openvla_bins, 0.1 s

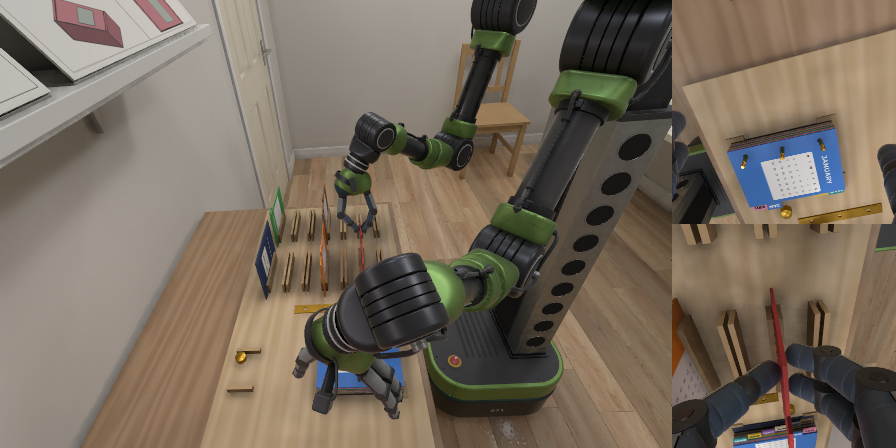R 61 5 863, 18 93 32, 98 -15 -9, 3, tips 0 -11 145, 12 10 146, -12 9 146. L 13 235 492, 8 77 63, -94 -16 31, 126, tips 0 75 145, 12 -74 147, -12 -74 147. Base. Camera 1452, -7 -78 -62

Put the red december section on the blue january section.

128 128 128 128 128 128 0 128 128 128 128 127 128 128 127 128 128 128 128 128 128 128 255 128 128 128 128 128 128 128 128 128 128 128 128
